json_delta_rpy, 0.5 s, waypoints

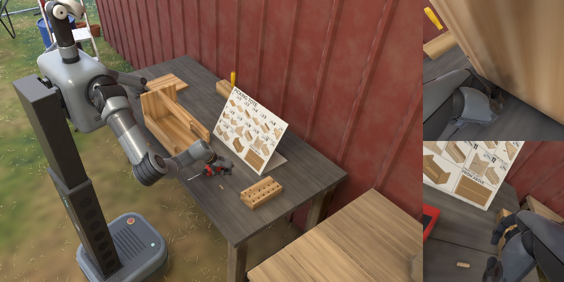R 423 -426 891, 0 -1 -100, 87 -50 0, 10, tips 18 27 108, 25 63 109, 6 43 75, -13 40 67. L 554 286 785, -14 -20 -97, -82 57 1, 0, tips 38 -63 102, 25 -42 64, 6 -40 65, -13 -37 59. Base. Camera -360 -1198 2048, 51 55 -66, 72 -69 -1

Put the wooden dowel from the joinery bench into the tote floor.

{"right": {"position": {"x": -0.3, "y": 0.1, "z": -37.3}, "rotation": {"roll": 0.0, "pitch": -0.1, "yaw": 0.0}, "grip": 0.08, "thumb": {"thumb_x": -0.8, "thumb_y": 2.6, "thumb_z": 0.0}, "index": {"index_x": -0.1, "index_y": -0.2, "index_z": 0.9}, "middle": {"middle_x": 0.0, "middle_y": 1.0, "middle_z": 0.0}, "ring": {"ring_x": 0.0, "ring_y": 0.0, "ring_z": -0.6}}, "left": {"thumb": {"thumb_x": -0.9, "thumb_y": -0.7, "thumb_z": 0.0}, "index": {"index_x": 0.1, "index_y": -0.3, "index_z": -0.1}, "middle": {"middle_x": 0.0, "middle_y": 0.0, "middle_z": -0.1}, "ring": {"ring_x": -0.1, "ring_y": -0.1, "ring_z": 0.7}}}
